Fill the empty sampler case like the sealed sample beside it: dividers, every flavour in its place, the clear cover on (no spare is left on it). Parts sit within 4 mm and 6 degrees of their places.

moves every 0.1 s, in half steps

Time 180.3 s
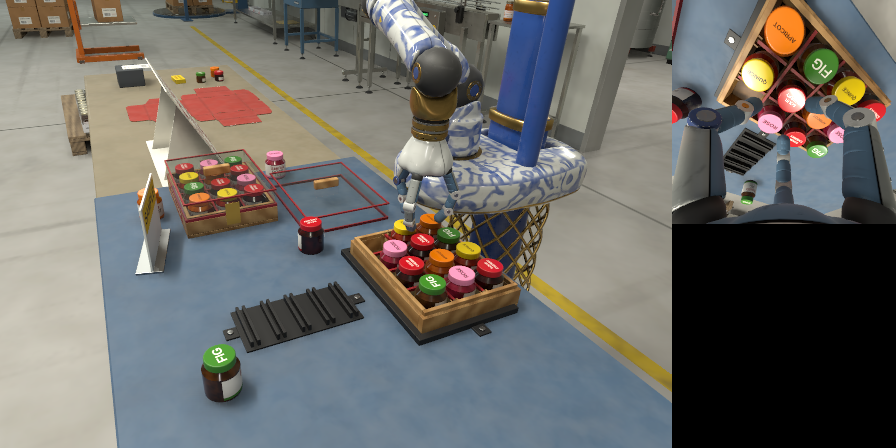C530 R543605443499600499552500415056t500464646i531518646m469517646e530525522

R386494542500554500500e475496548
R386494542500554500500e475502542
R387494543500554500500
R387494543500554500500
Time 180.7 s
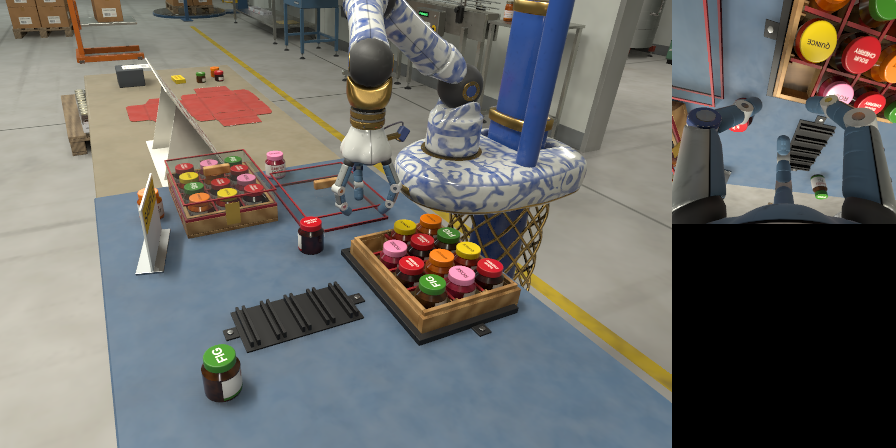C530 R516604453500600499509499400057t500463646i532518646m468518646e525525532

R389498542501552501500
R394504539501548501500
R410512534500542500500
R446524521500526500500
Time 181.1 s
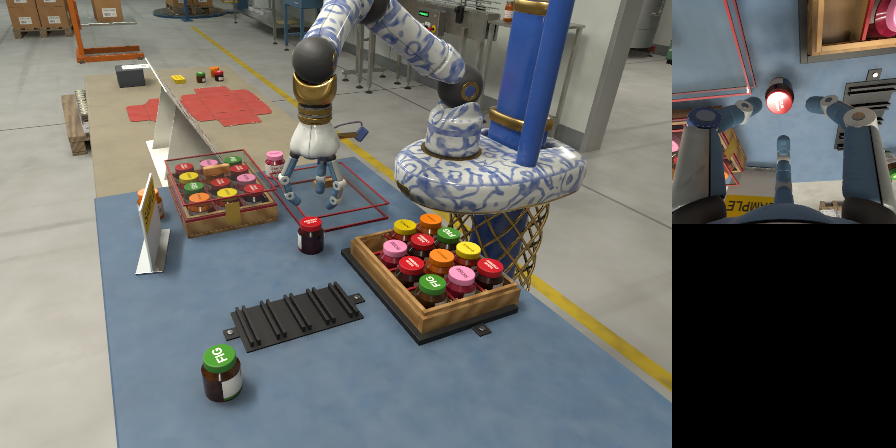C530 R495606461501600499476500403057t500463646i532518646m468518646e522527536

R480536507
R500528500e490512499
R503516500
R500506500
